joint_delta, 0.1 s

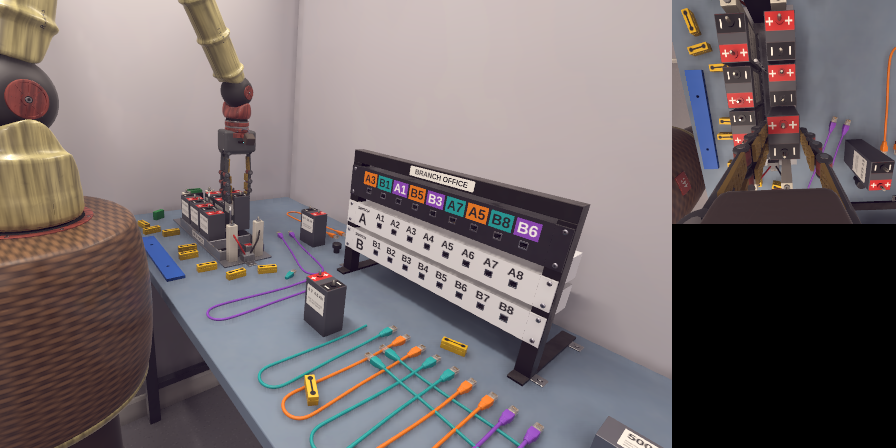R joints -15 14 32 99 0 35 -65, 532 133 141, 0 0 -100, 99 -17 0, 46. Torso joints 316. Base. Camera -89 -748 440, 73 60 -33, 65 -75 9

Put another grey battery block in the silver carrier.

R500509505496500490500487 B500500500
